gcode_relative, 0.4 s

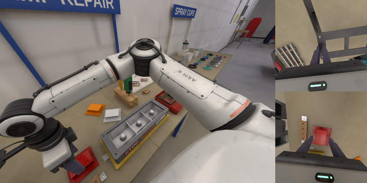R 370 72 59, 0 0 -100, 99 15 0, 72. L 395 548 205, 0 0 -100, -5 -100 0, 11. Base. Camera 141 -49 474, 65 -45 -61, -57 -82 0

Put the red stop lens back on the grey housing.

T1 G91 G1 X0.1 Y0.3 Z-22.6
T2 G91 G1 X0.0 Y0.0 Z0.0 A0.0 B0.0 C0.0 S0.0
